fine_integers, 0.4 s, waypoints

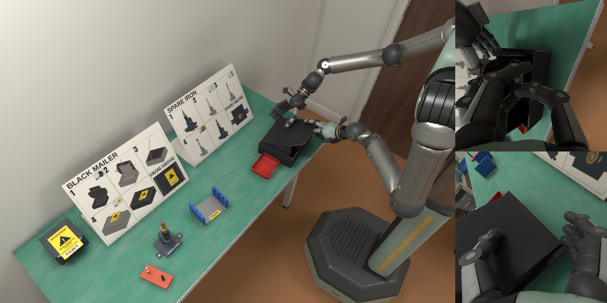R 597 12 92, 22 76 -61, 78 -52 -36, 105, tips 0 -62 145, 23 60 146, 0 61 147, -23 60 147. L 425 5 98, 70 -19 -69, -71 -3 -71, 44, tips 0 -16 119, 23 -8 146, 0 -77 143, -23 -8 146. Base. Camera 157 1058 1232, 36 -51 -78, -81 -58 0
59707,1159,9183,-21417,-9200,-7322,10495,0,-6211,14485,2303,5978,14646,0,6054,14683,-2303,5969,14697,42492,497,9776,-17645,18615,-9415,4368,0,-1572,11949,2303,-767,14569,0,-7710,14307,-2303,-752,14609,0,0,0

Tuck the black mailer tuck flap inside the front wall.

59615,1589,9057,-20533,-10626,-6606,10402,0,-6198,14538,2303,5967,14683,0,6078,14686,-2303,5679,14694,40886,429,10523,-17698,18635,-9394,4447,0,-1541,11888,2303,-795,14715,0,-7785,14467,-2303,-795,14658,-1,-2,0
